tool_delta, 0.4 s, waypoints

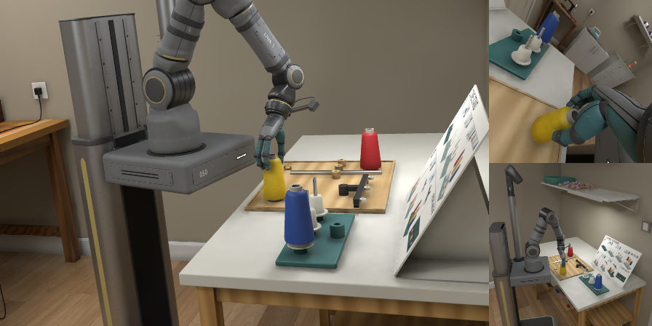R 36 382 1385, 0 100 0, -62 0 -78, 47, tips 13 9 105, 18 68 105, 3 68 105. Base. Camera 1246, -2 26 96, 100 9 0

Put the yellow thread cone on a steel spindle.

R500500506500500500478t500503500i500495500m501496500 B500500500
